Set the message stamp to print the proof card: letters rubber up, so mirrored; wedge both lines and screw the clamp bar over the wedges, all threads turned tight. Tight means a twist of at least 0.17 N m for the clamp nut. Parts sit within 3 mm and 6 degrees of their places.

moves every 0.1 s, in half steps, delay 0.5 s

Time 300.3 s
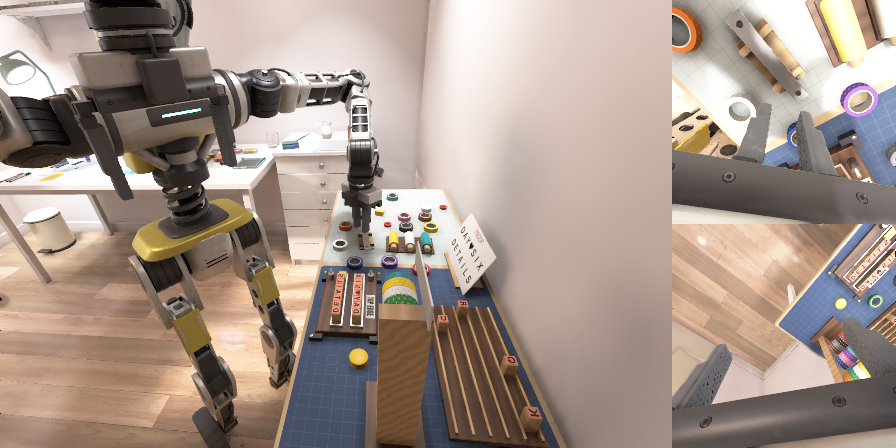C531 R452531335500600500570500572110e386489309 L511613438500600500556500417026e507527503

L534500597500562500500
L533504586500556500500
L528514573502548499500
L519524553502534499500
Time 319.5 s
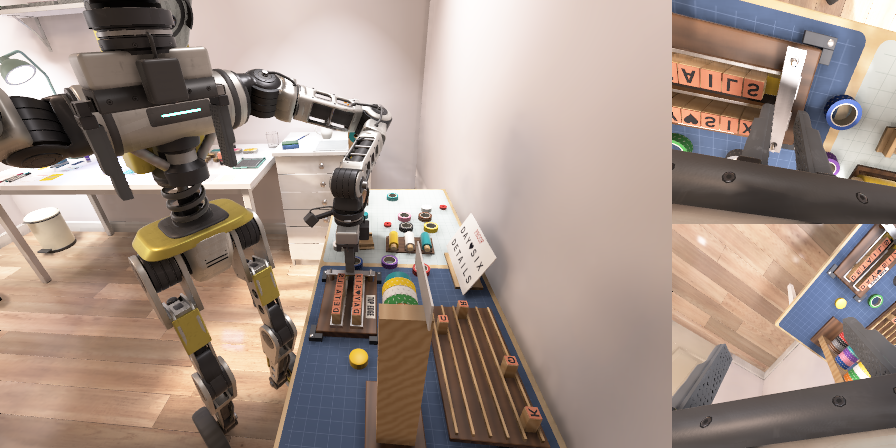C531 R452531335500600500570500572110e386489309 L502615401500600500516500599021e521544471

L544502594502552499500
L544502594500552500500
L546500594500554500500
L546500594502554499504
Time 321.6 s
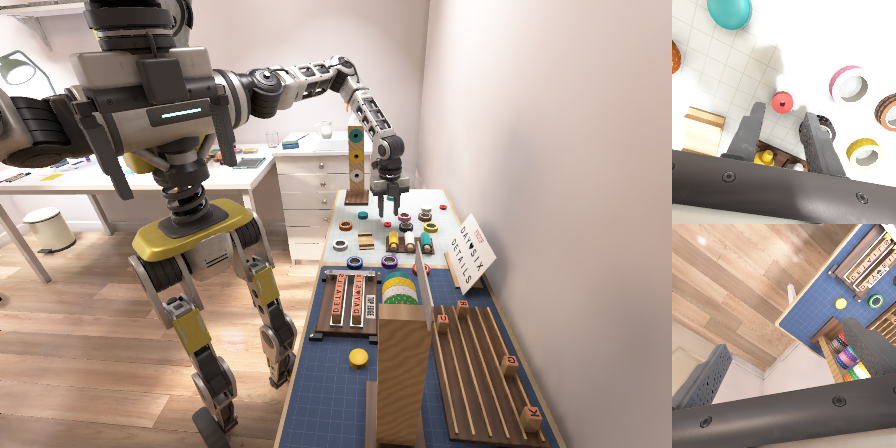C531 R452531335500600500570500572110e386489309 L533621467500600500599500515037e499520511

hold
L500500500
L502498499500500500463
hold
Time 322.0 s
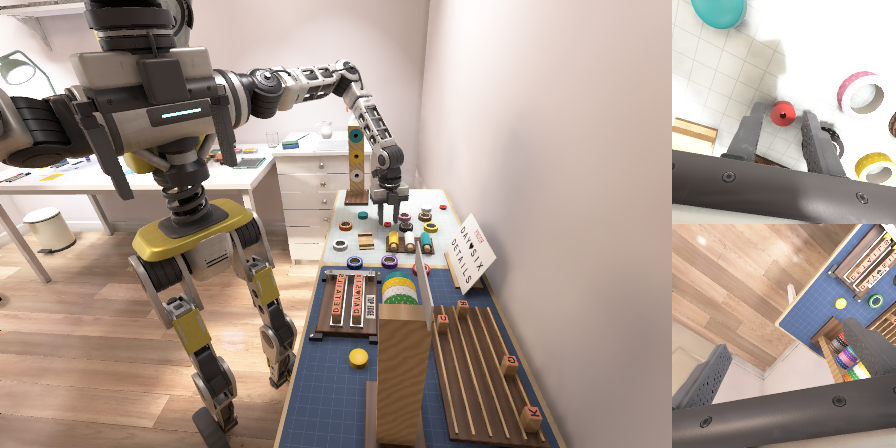C531 R452531335500600500570500572110e386489309 L533629467500600500599500515037e502523508

L500500500
hold
hold
hold
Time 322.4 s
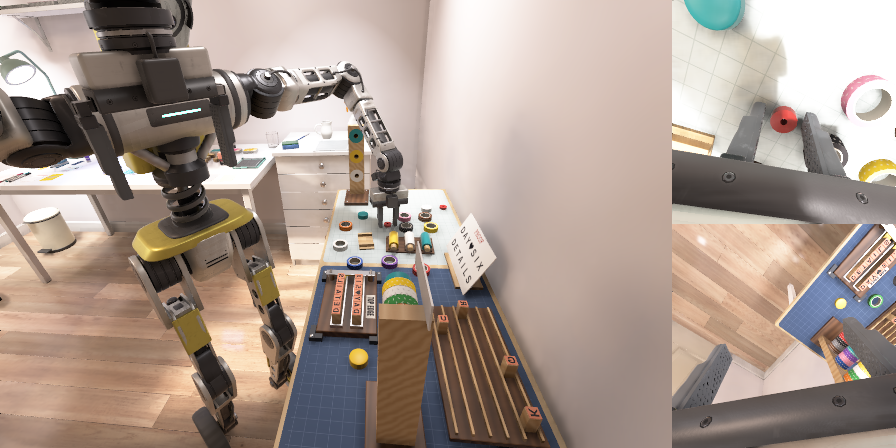C531 R452531335500600500570500572110e386489309 L533630467500600500599500515023e503524507

L500472500
L498442496
L488424483e469476529
L478422464
L460450439
L447484419
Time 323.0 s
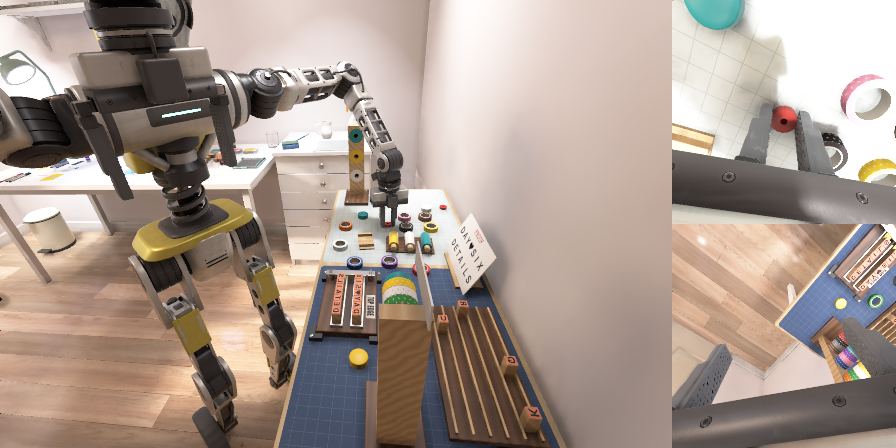C531 R452531335500600500570500572110e386489309 L533630467500600500599500515023e503524507

L442500408
L440502408
L440500408498500501500
L440500408
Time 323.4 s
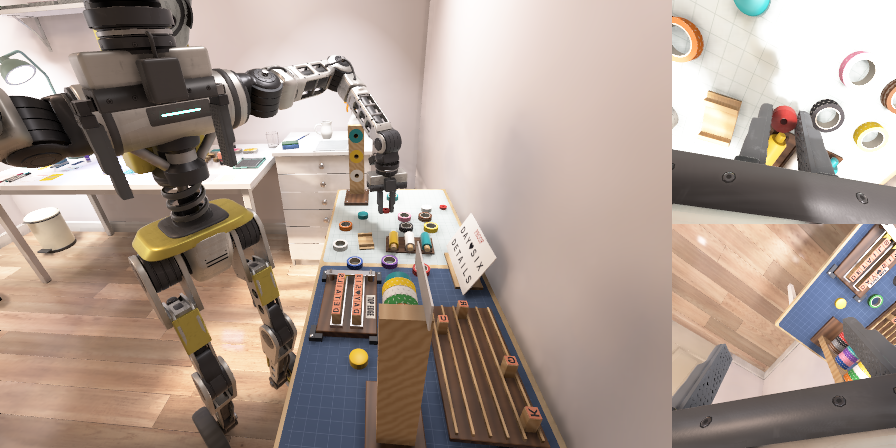C531 R452531335500600500570500572110e386489309 L528613459500600500599500515023e498519512

L438500409
L440500408
L440500408e543548409
L441500410e537544401
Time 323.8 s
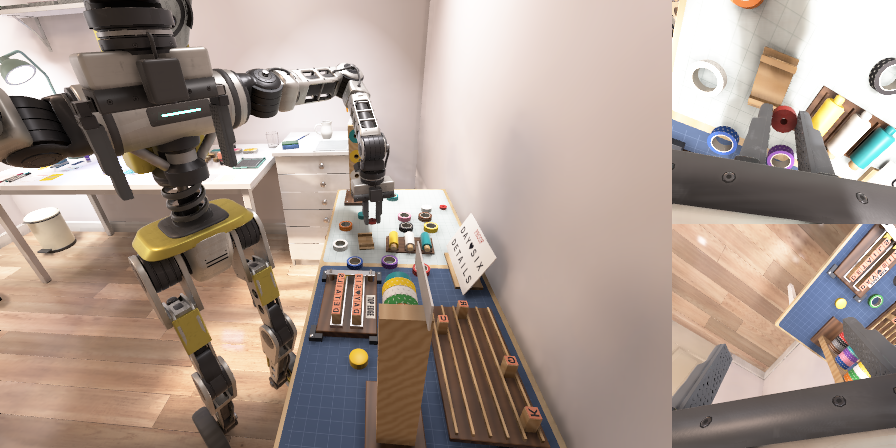C531 R452531335500600500570500572110e386489309 L515613439500600500599500515023e507527503

L443500411
L446502417
L460508439
L476514465
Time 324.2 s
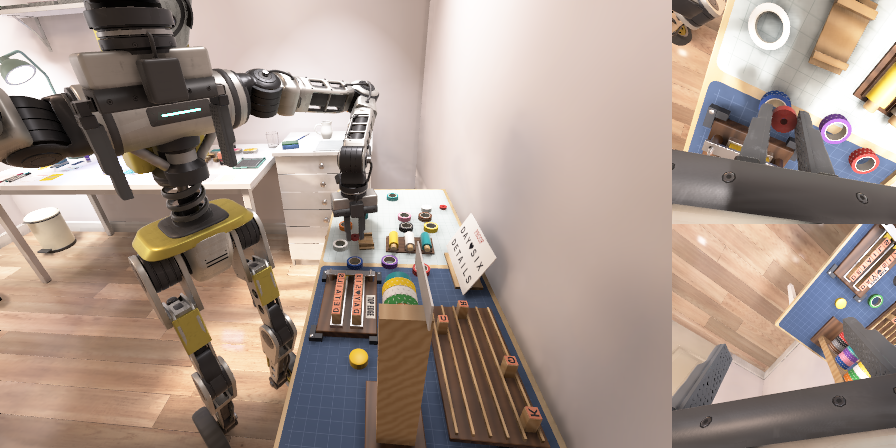C531 R452531335500600500570500572110e386489309 L503613421500600500599500515023e514535491

L489510485
hold
hold
L500508500
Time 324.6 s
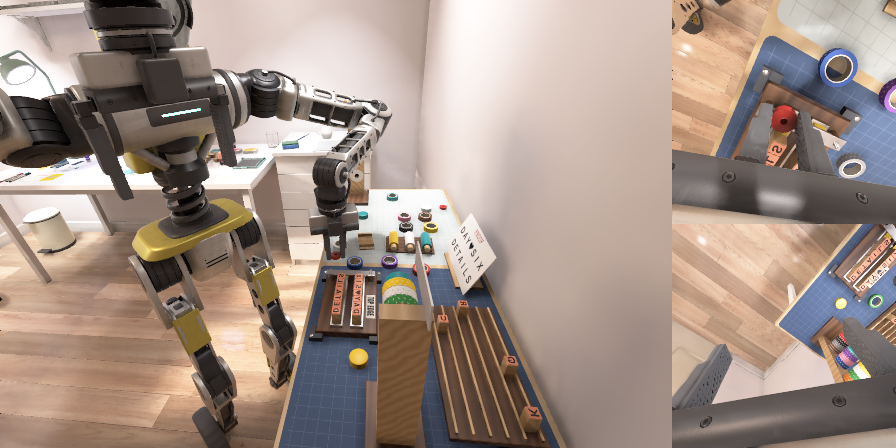C531 R452531335500600500570500572110e386489309 L490614401500600500599500515023e521547465

L500514500
L500514500
L500510500
L500508500
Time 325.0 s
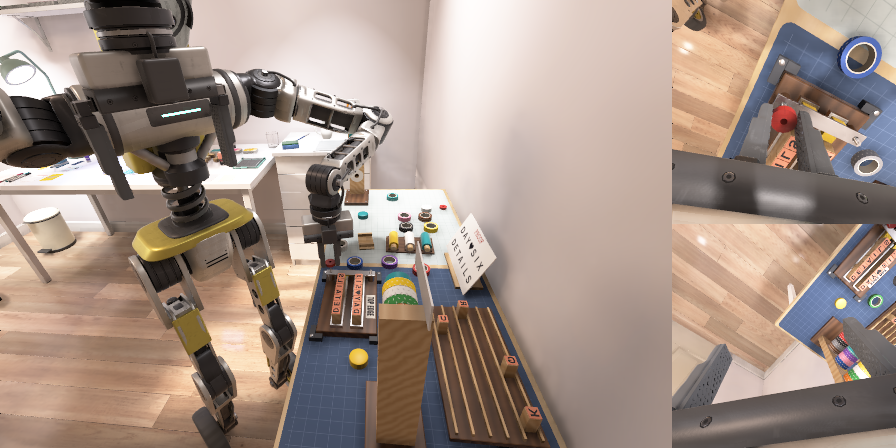C531 R452531335500600500570500572110e386489309 L489615399500600500599500515023e521548463

L500508500
L500508500
L500508500
hold
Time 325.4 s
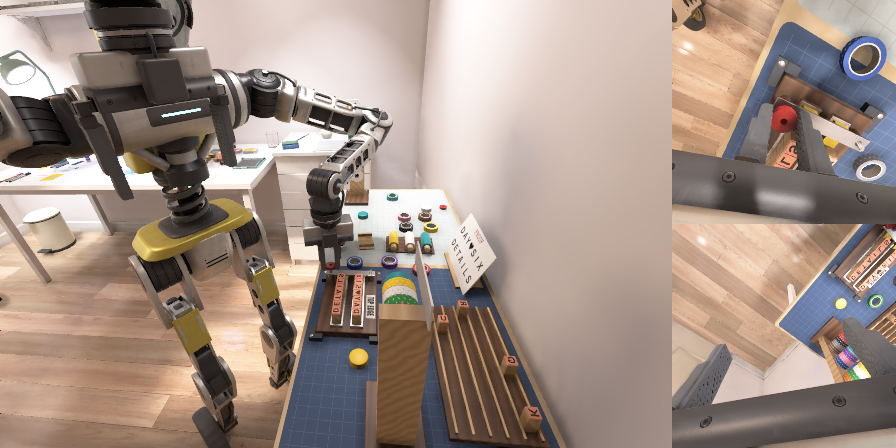C531 R452531335500600500570500572110e386489309 L489618399500600500599500515023e520549463

hold
L500502500500524500500
L500502500500552500500
L500502500500576500500
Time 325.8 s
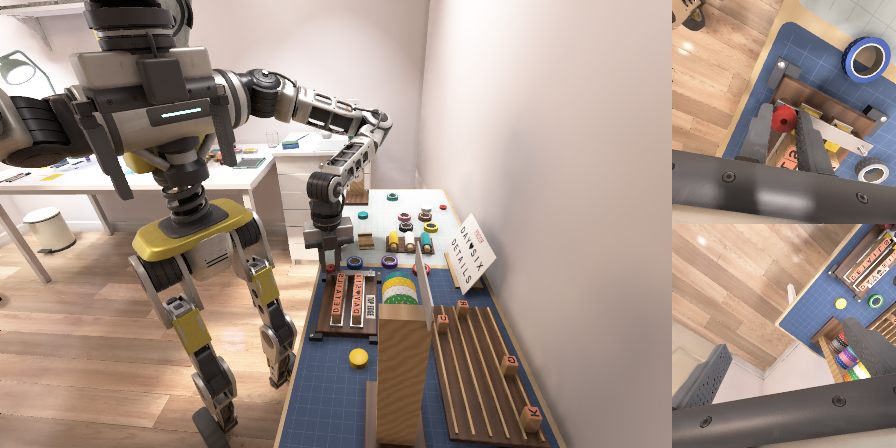C531 R452531335500600500570500572110e386489309 L489619399500600500599500515023e520550463

L500502500500594500500e508482492
L500502500500602500500
L500502500500604500500
L500502500500604500500
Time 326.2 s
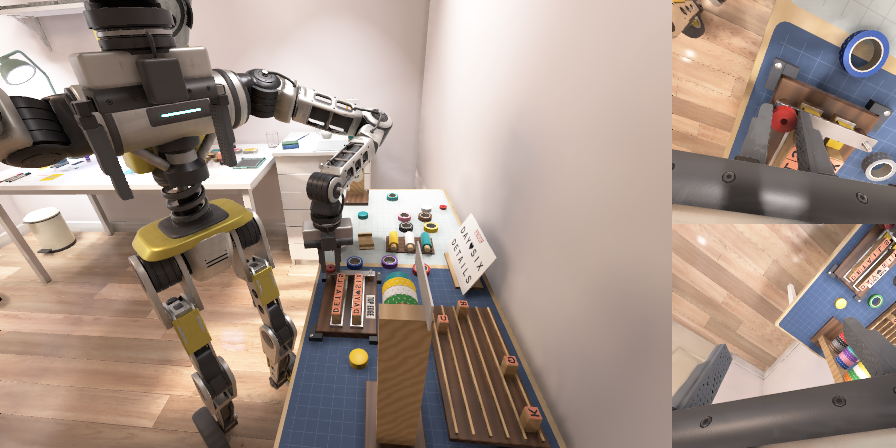C531 R452531335500600500570500572110e386489309 L489619399500600500600500496023e520549462

L500502500500604500500e507478486
L500502500500604500500
L498502501500604500500
L498502501502602499500
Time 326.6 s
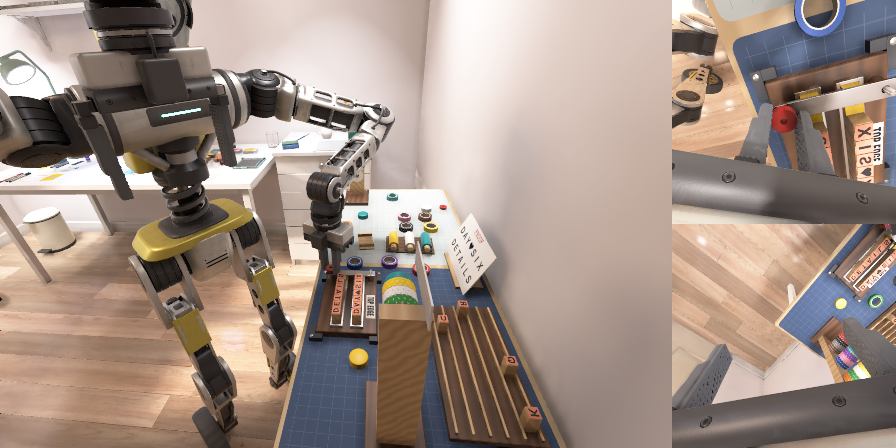C531 R452531335500600500570500572110e386489309 L489619399500600500571500429023e522546461

L498502501502602499500
L498502501500604500500
L498502501500604500500
L498502501500604500500e504478485
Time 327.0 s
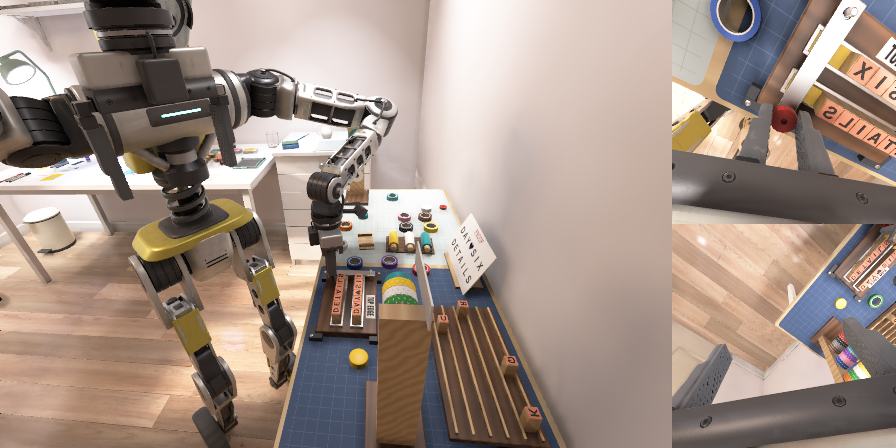C531 R452531335500600500570500572110e386489309 L489619399500600500499500400023e523541458

L498502501500604500500
L498502501502602499500
L501502502502600499500
L501502502500584500500
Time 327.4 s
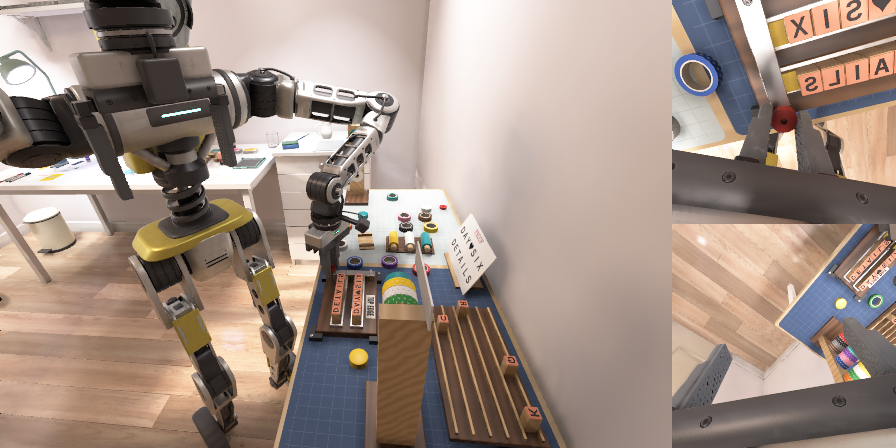C531 R452531335500600500570500572110e386489309 L489619399500600500436500423023e524539457

L501502502500562500500
L501502502500534500500
hold
hold
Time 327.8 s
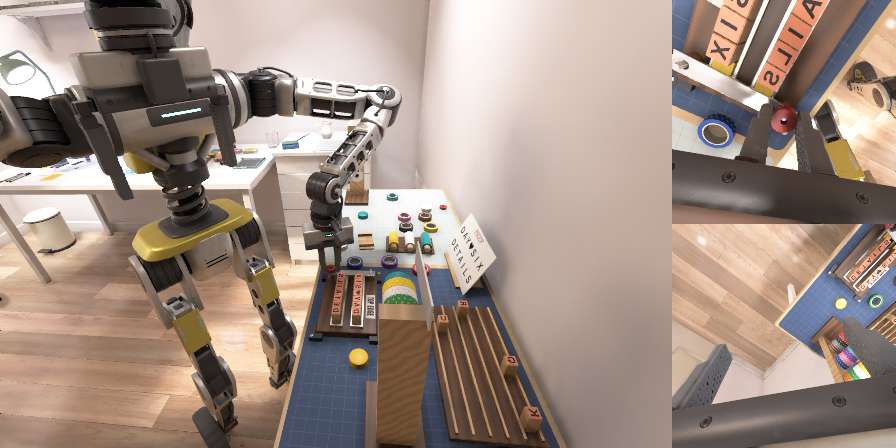C531 R452531335500600500570500572110e386489309 L489619399500600500400500491023e525535454

L501502502502500499510
L501502502502500499506
hold
hold
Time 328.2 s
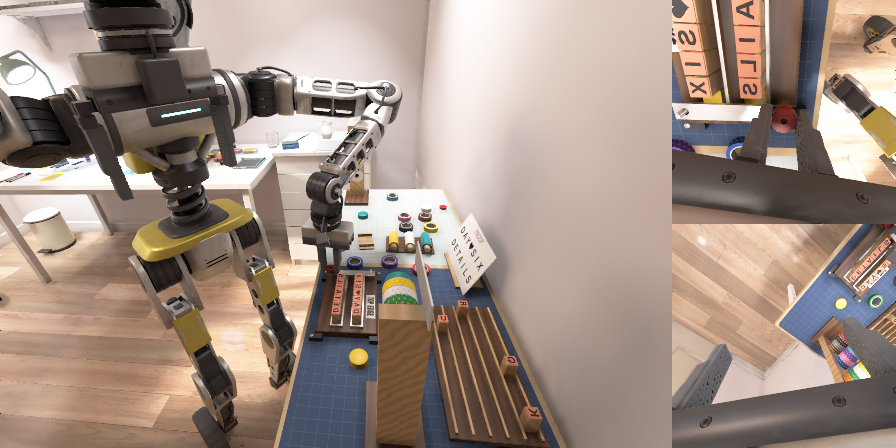C531 R452531335500600500570500572110e386489309 L489619399500600499405500530023e525533453

hold
L500498500
L500494500500494500500
L499494498500474500500
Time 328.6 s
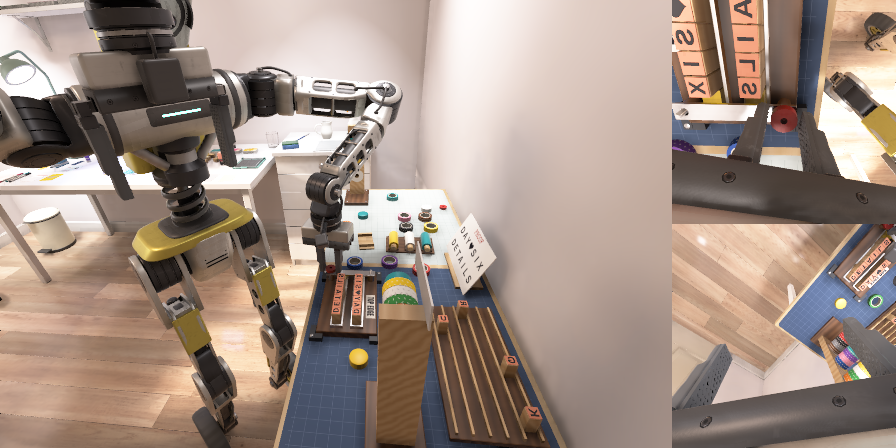C531 R452531335500600500570500572110e386489309 L489620399500600500405500530029e525533452

L499498498500450500500
L500500500498424501500
L500500500498404501500
L500500500500396500500e497516508
L500502500500394500500
L500500500500394500500
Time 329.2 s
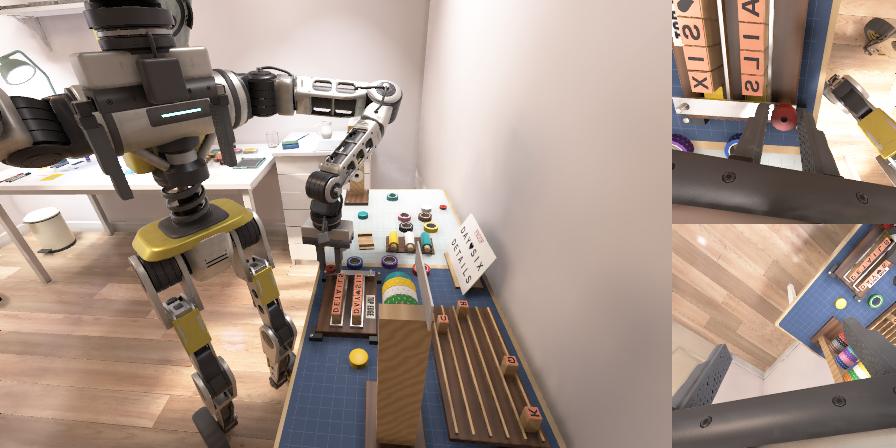C531 R452531335500600500570500572110e386489309 L489619399500600500402500522029e525533453

L500500500500394500500
L500500500500394500500e497514508
L500502500500394500500
L500500500500394500500
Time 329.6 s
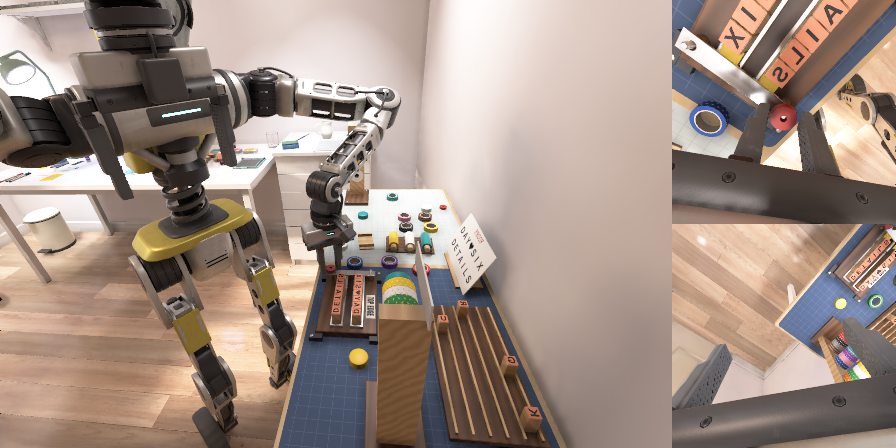C531 R452531335500600500570500572110e386489309 L488619399500600500415500447029e524537456

L500500500500394500500
L500500500500394500500
L500500500500394500500e497512508
L500500500500394500500
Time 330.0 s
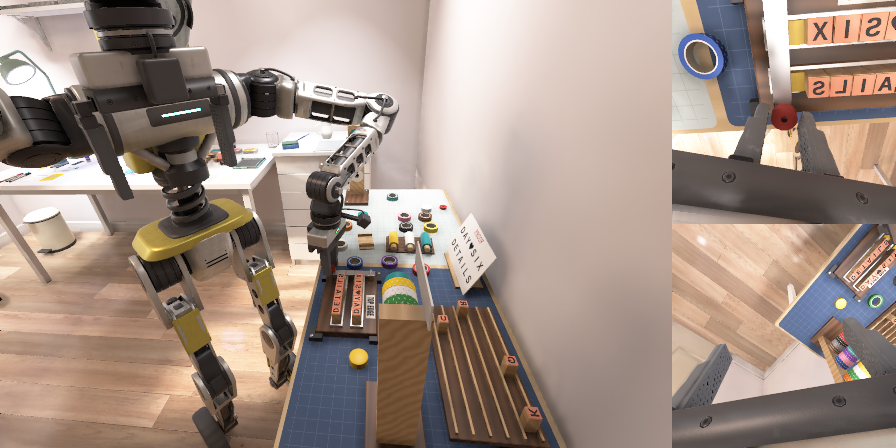C531 R452531335500600500570500572110e386489309 L489619399500600500480500402029e523541458

L500500500500394500500
L500500500500394500500
L500500500500394500500
L500500500500394500500e494512507
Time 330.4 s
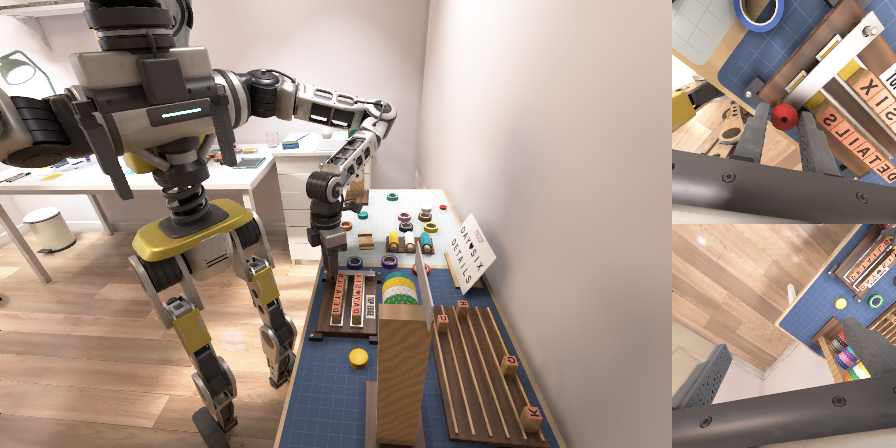C531 R452531335500600500570500572110e386489309 L488619399500600500549500413029e522544460

L500500500500394500500
L500500500500394500500
L500502500500394500500
L500500500499394498500
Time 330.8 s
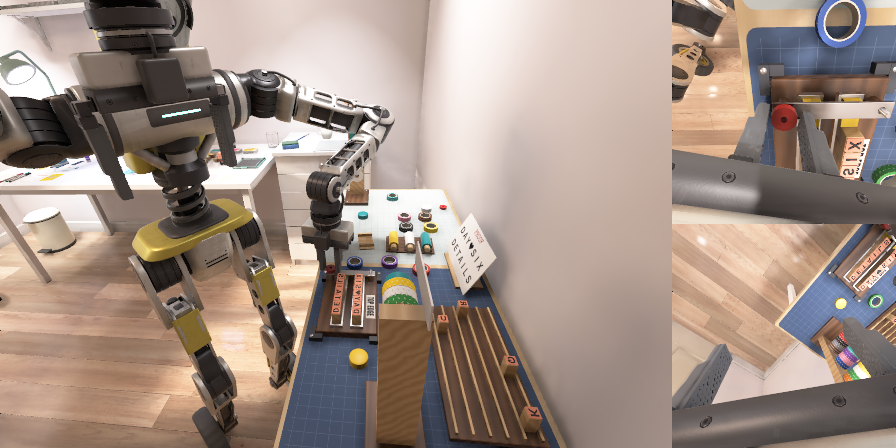C531 R452531335500600500570500572110e386489309 L489619399500600500599500486029e521549462

L500500500499394498500e493514505
L500500500498394501500
L499500498498394501500
L500500500500394500500
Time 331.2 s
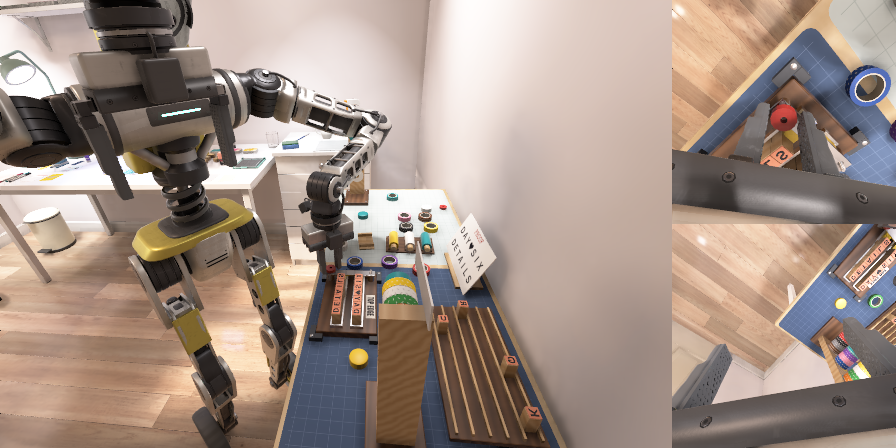C531 R452531335500600500570500572110e386489309 L489619399500600500578500562029e519553463

L500500500500398500500e491516504
L500500500500414500500
L500500500500436500500
L500500500500466500500
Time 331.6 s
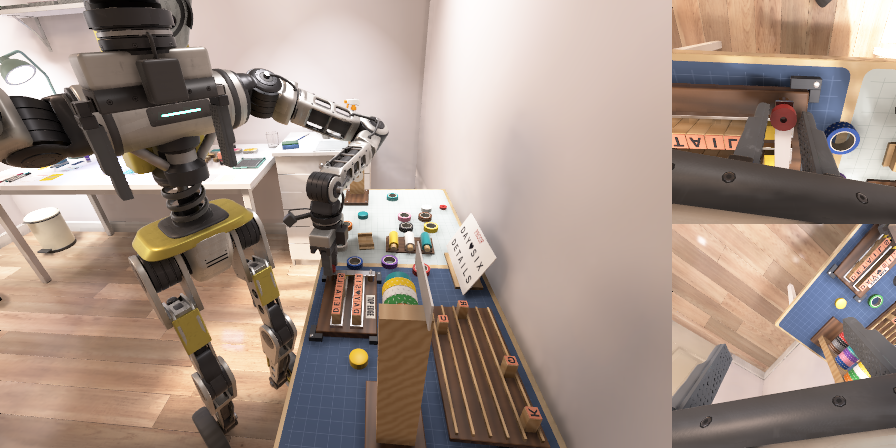C531 R452531335500600500570500572110e386489309 L489619399500600500519500598029e518555465

hold
L500500500500498500500
L500502500500500500471
hold
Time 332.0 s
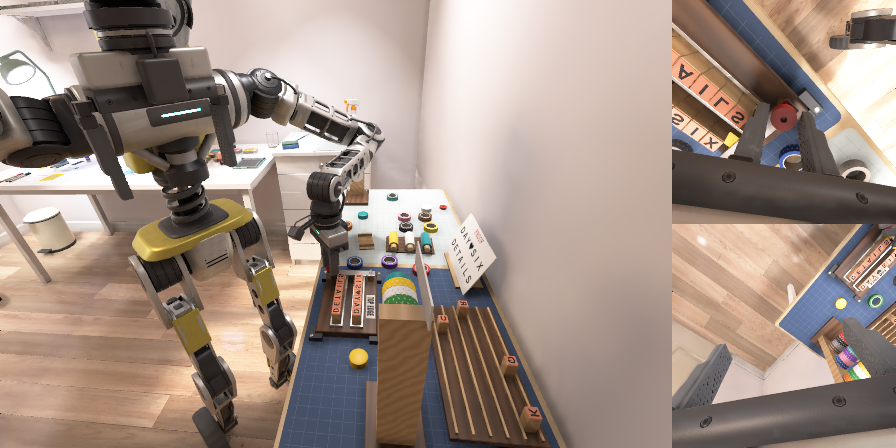C531 R452531335500600500570500572110e386489309 L489619399500600500447500585029e515559466

hold
hold
L500500500500504500500
L500500500500524500500
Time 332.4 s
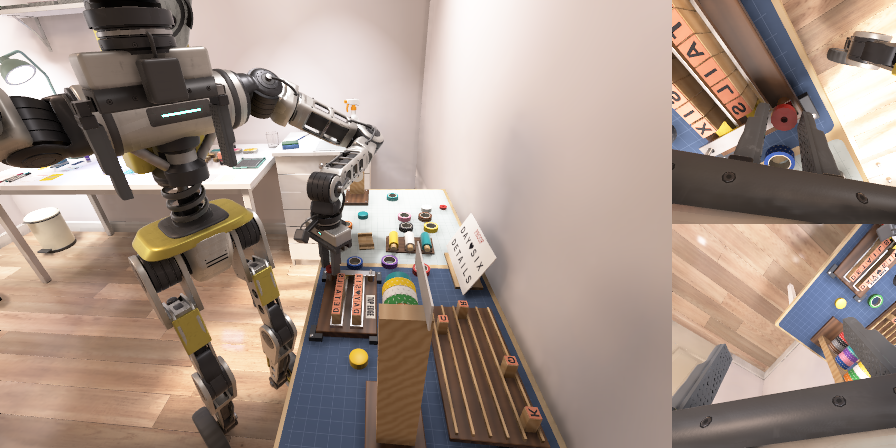C531 R452531335500600500570500572110e386489309 L489619399500600500434500575028e515560466

L500500500500548500500
L500500500500574500500e511482495
L500500500500592500500
L500500500500598500500
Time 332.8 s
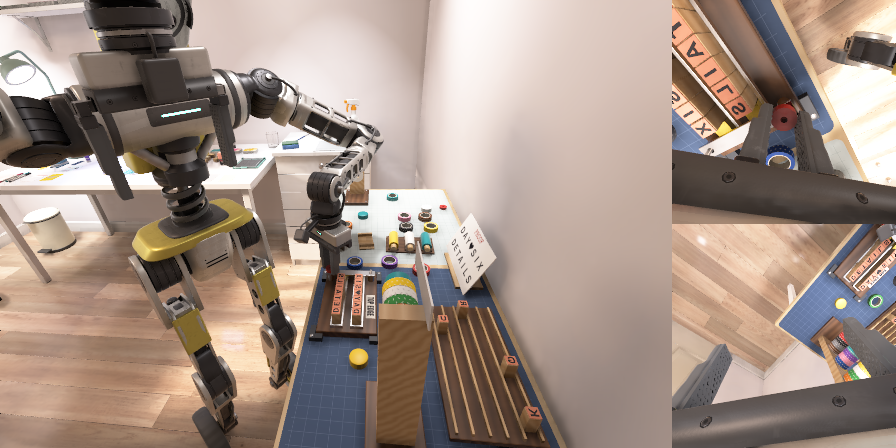C531 R452531335500600500570500572110e386489309 L489619399500600500435500576023e515560466

L500500500500600500500
L500500500500600500500
L500500500500600500500e510480493
L500500500500602500500
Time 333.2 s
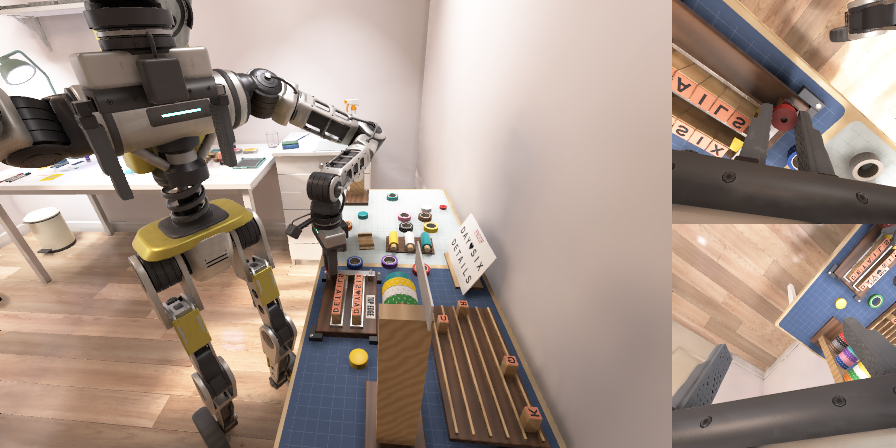C531 R452531335500600500570500572110e386489309 L489619399500600500483500598023e517557465

L500500500500602500500
L500500500500600500500
L500500500500600500500e509480492
L500500500500602500500
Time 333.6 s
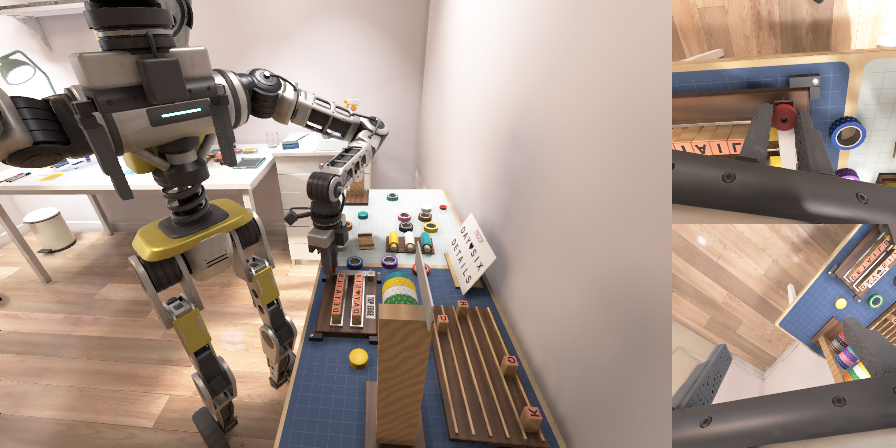C531 R452531335500600500570500572110e386489309 L489619399500600500556500583023e519553464

L500500500500602500500
L500500500500600500500
L500500500500600500500
L500500500500602500500e507480490
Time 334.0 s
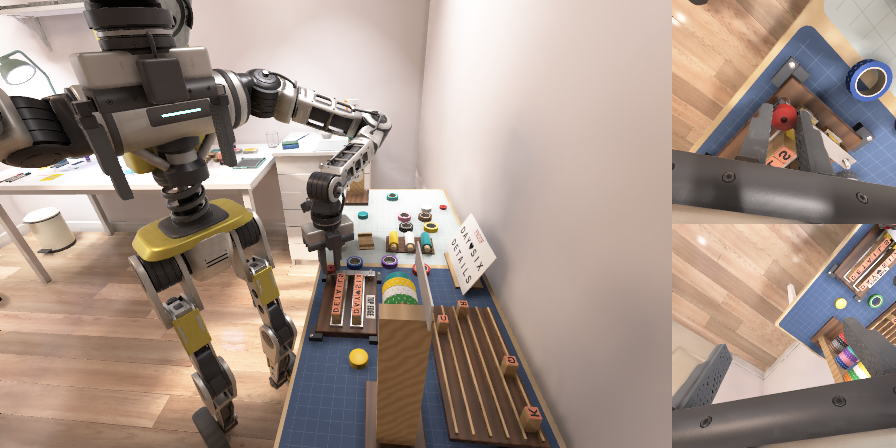C531 R452531335500600500570500572110e386489309 L489619399500600500598500521023e520550462

L500500500500602500500
L500500500500600500500
L500500500500600500500
L500500500500602500500
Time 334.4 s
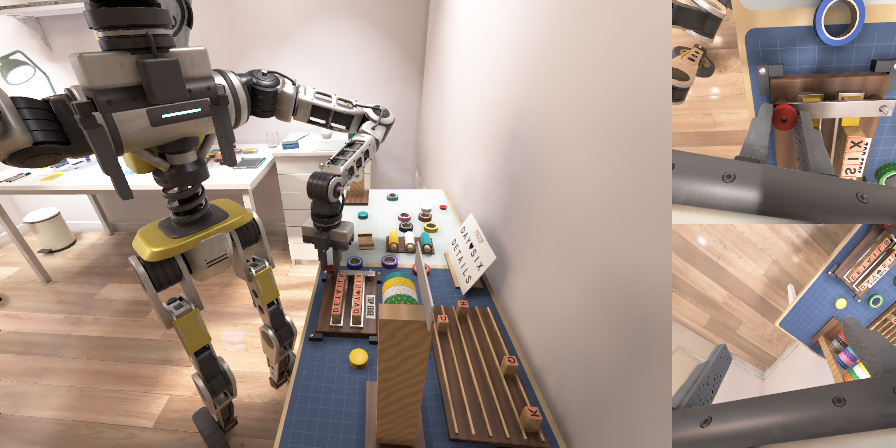C531 R452531335500600500570500572110e386489309 L489619399500600500585500447023e522546461

L500500500500602500500e506480489
L500500500500600500500
L500500500500600500500
L500500500500600500500
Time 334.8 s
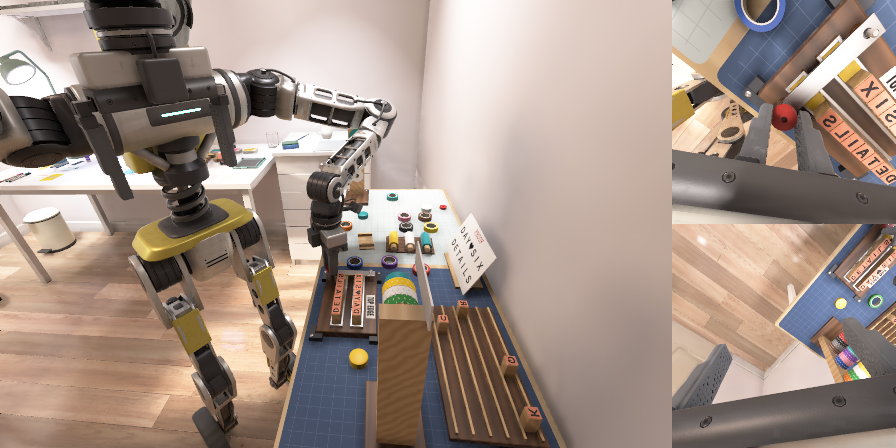C531 R452531335500600500570500572110e386489309 L489619399500600500523500403023e523543459

L500500500500602500500
L500500500500602500500e503482488
L500500500500600500500
L500500500500600500500
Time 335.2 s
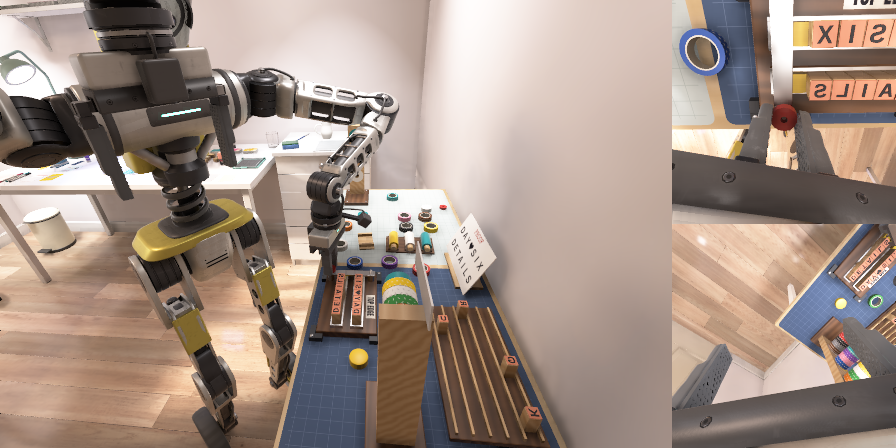C531 R452531335500600500570500572110e386489309 L489619399500600500449500414023e524539457

L500500500500598500500
L500500500500582500500e502484490
L500500500500560500500
L500500500500534500500
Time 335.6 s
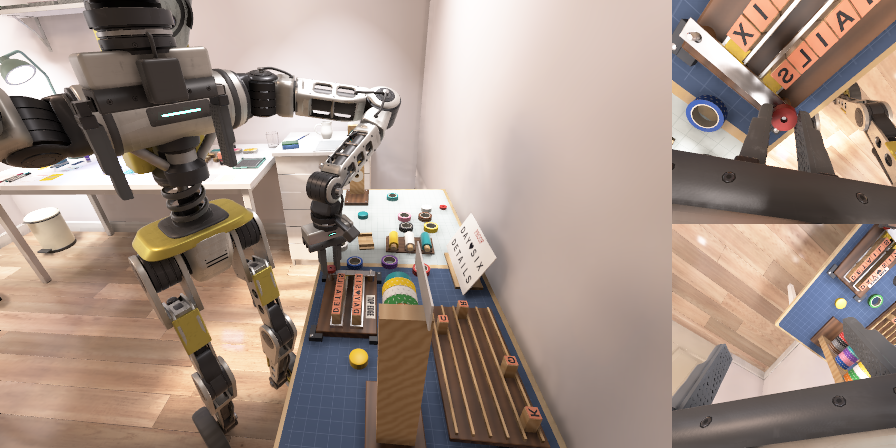C531 R452531335500600500570500572110e386489309 L489619399500600500406500465023e524536455

hold
hold
L500500500500500500510
L500500500500500500506
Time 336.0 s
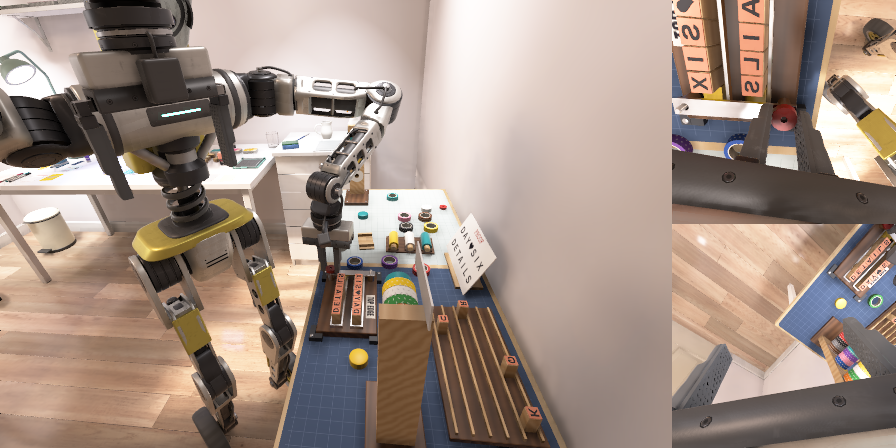C531 R452531335500600500570500572110e386489309 L489619399500600500406500535023e525532452

hold
hold
L500500500500496500500
L500500500500476500500
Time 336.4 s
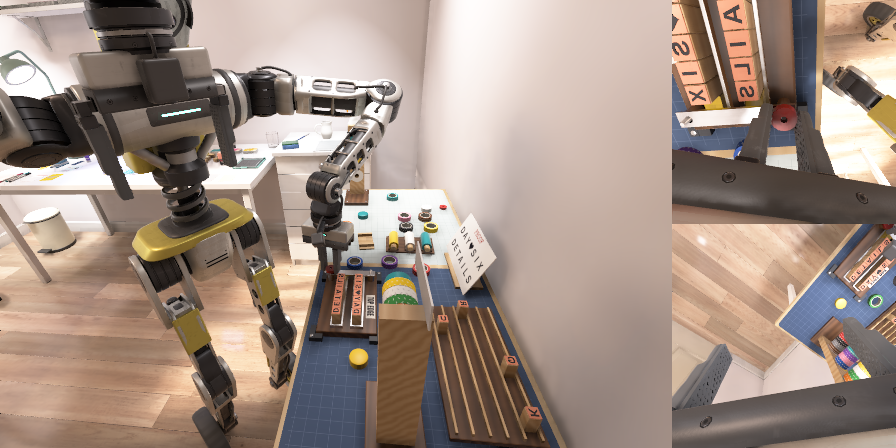C531 R452531335500600500570500572110e386489309 L489619399500600500408500540023e525532452

L500500500500452500500
L500500500500426500500
L500500500500408500500e500510509
L500502500500402500500
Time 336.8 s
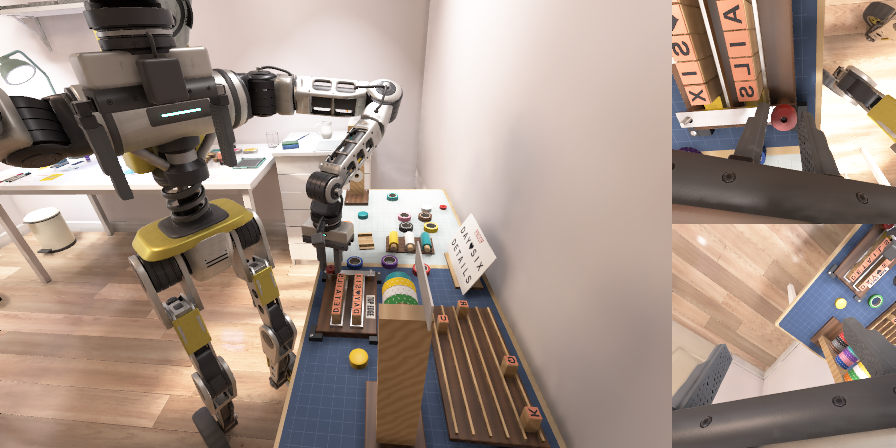C531 R452531335500600500570500572110e386489309 L489619399500600500408500539029e525532452

L500500500500400500500
L500500500500398500500
L500500500500398500500
L500500500500400500500
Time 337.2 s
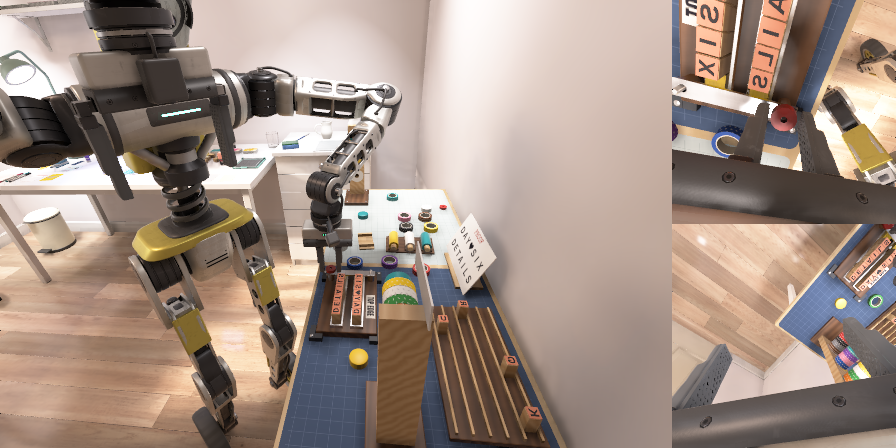C531 R452531335500600500570500572110e386489309 L489619399500600500400500497029e525534454

L500500500500400500500
L500500500500400500500
L500500500500400500500e496512506
L500500500500400500500
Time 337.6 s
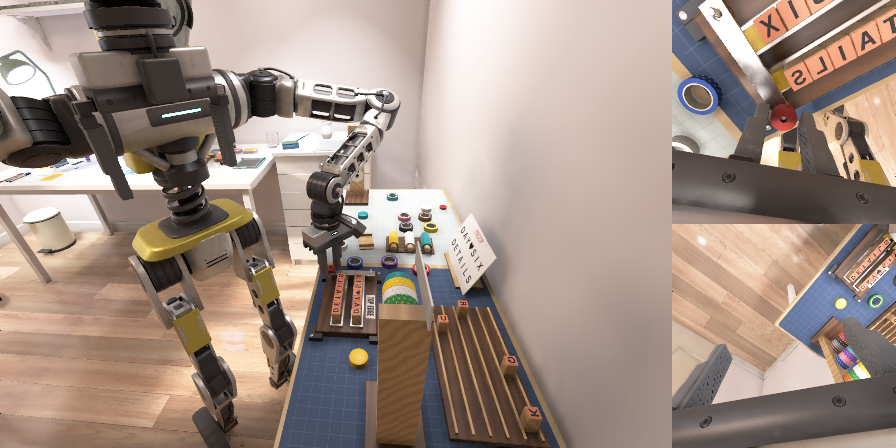C531 R452531335500600500570500572110e386489309 L489619399500600500438500422029e524539456

L500500500500398500500
L501502502500398500500
L500500500500400500500
L500500500500400500500e495512504
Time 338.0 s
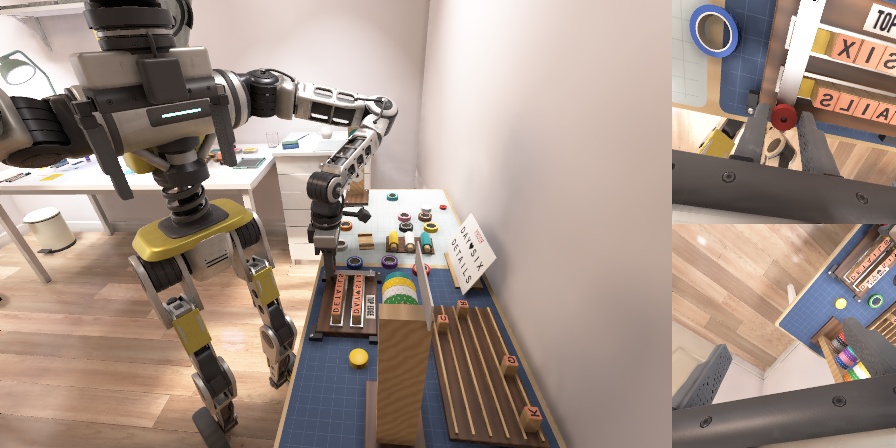C531 R452531335500600500570500572110e386489309 L489619399500600500510500400029e523542459

L500500500500400500500
L500500500500400500500
L500500500500400500500
L500500500500398500500
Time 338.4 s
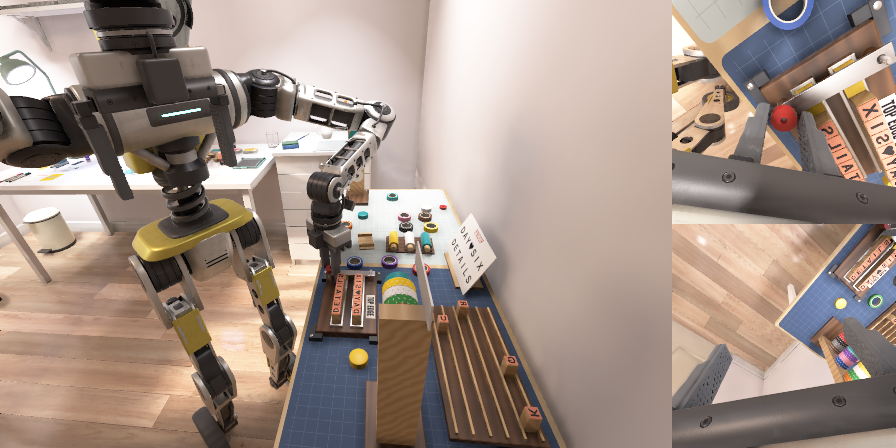C531 R452531335500600500570500572110e386489309 L489619399500600500570500429029e522545460

L498500501500398500500e495512504
L500500500500400500500
L500500500500400500500
L500502500500400500500
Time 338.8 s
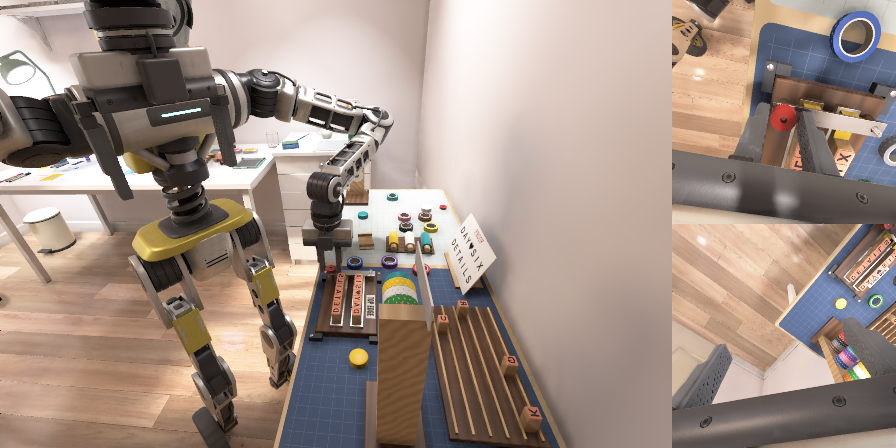C531 R452531335500600500570500572110e386489309 L489619399500600500600500507029e520549462

L499500498500400500500
L500500500500400500500e493512505
L500500500498398501500
L500500500500398500500
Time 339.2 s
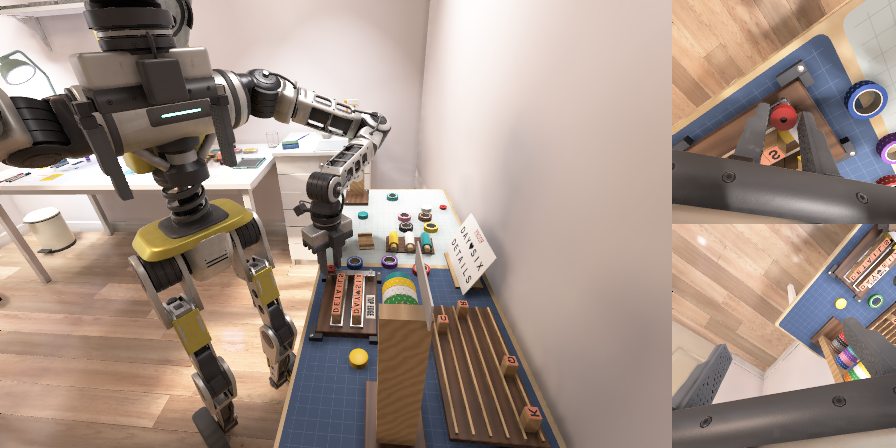C531 R452531335500600500570500572110e386489309 L489619399500600500566500575029e519553464

L500500500500402500500
L500500500500420500500
L500500500500440500500
L500500500499466498500
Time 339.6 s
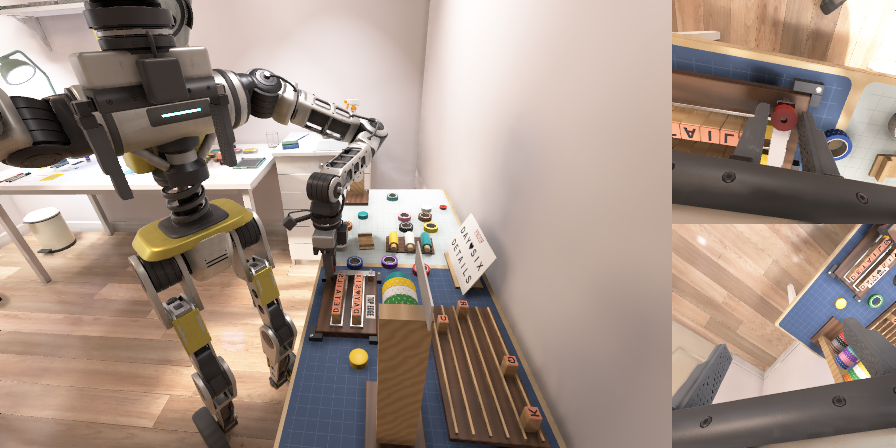C531 R452531335500600500570500572110e386489309 L489619399500600500495500600029e517556465

hold
L500500500500500500500
L500500500500502500471
hold
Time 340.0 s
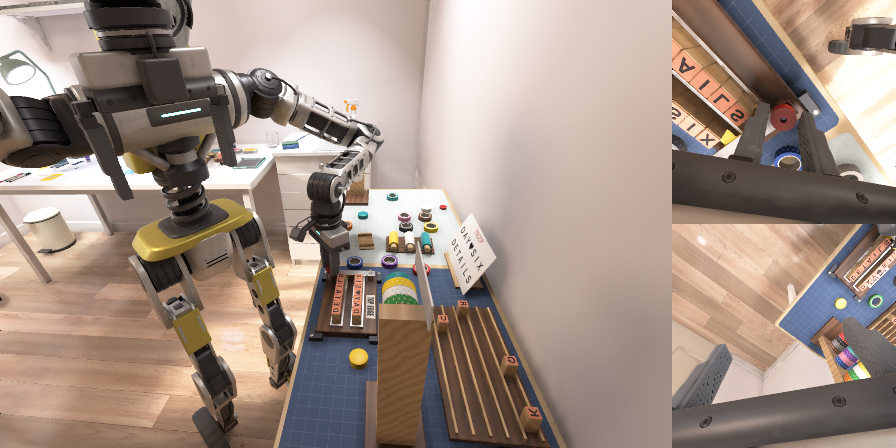C531 R452531335500600500570500572110e386489309 L489619399500600500438500579029e515560466

hold
hold
L500500500500504500500
L500500500500524500500e507490497
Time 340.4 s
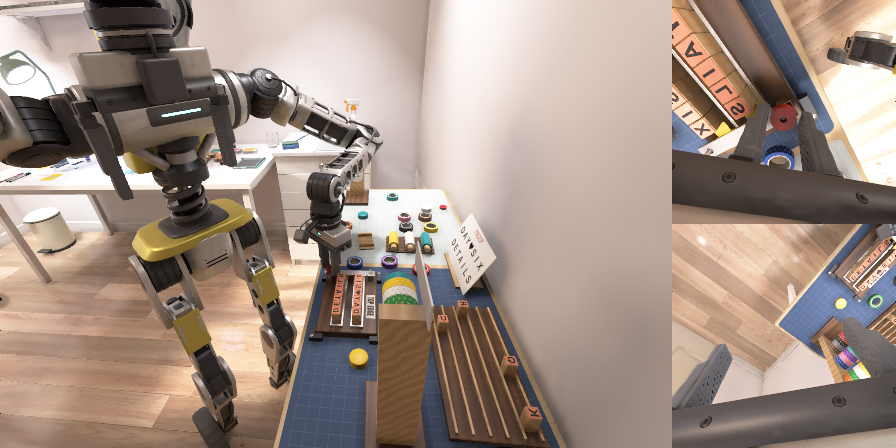C531 R452531335500600500570500572110e386489309 L489619399500600500435500576023e515561466

L500500500500548500500
L500500500500572500500
L500500500500590500500
L500500500500598500500
L500500500500602500500e512476493
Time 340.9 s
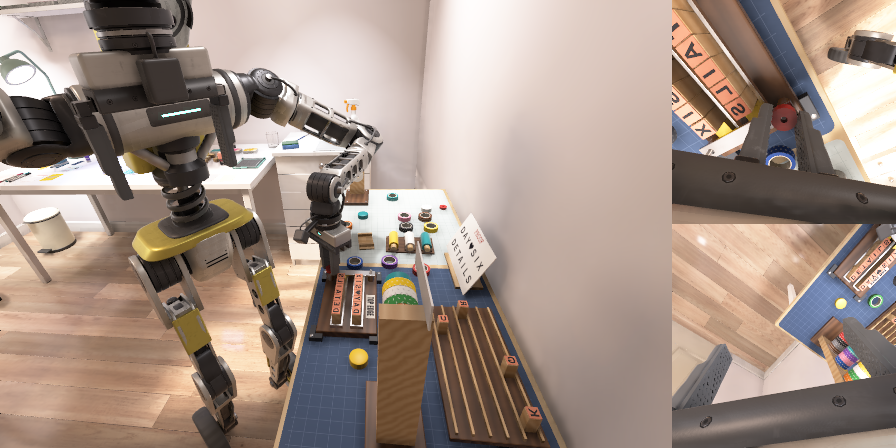C531 R452531335500600500570500572110e386489309 L489619399500600500438500578023e515560466

L500500500500602500500
L500500500502600499500
L500500500502600499500
L500500500500602500500
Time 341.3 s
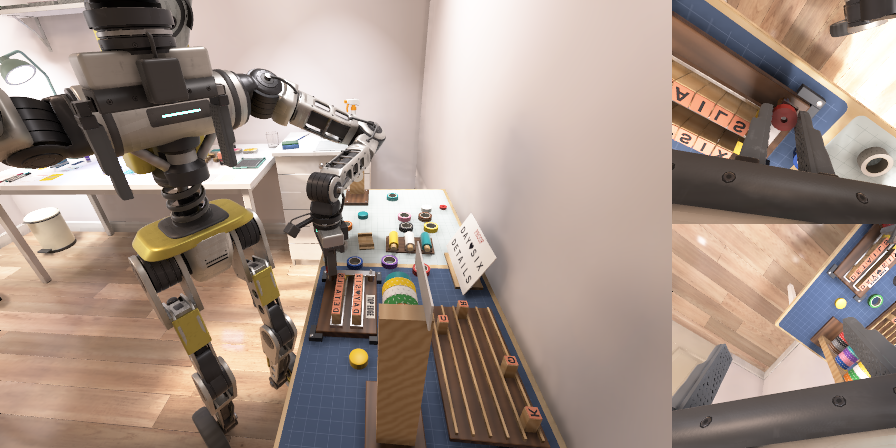C531 R452531335500600500570500572110e386489309 L489619399500600500482500598023e517557465

L500500500500602500500
L500500500500600500500
L500500500500600500500e509480490
L500500500500600500500
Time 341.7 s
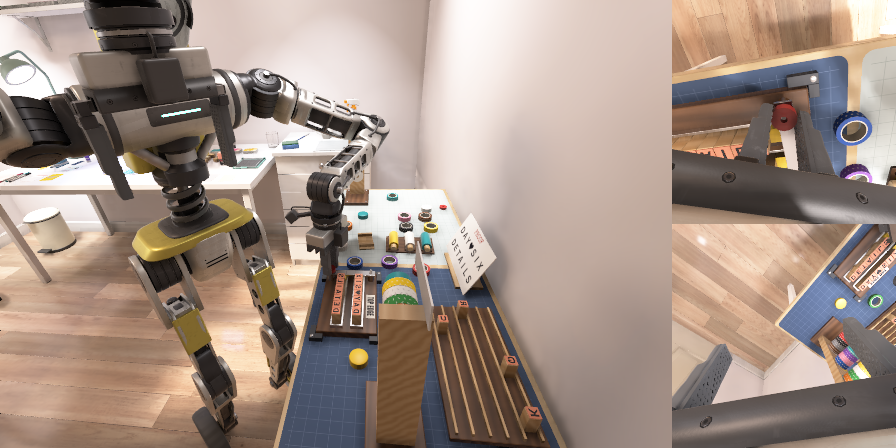C531 R452531335500600500570500572110e386489309 L489619399500600500564500577023e519552463

L500500500500602500500
L500500500502602499500
L500500500500600500500
L500500500500600500500e507480490
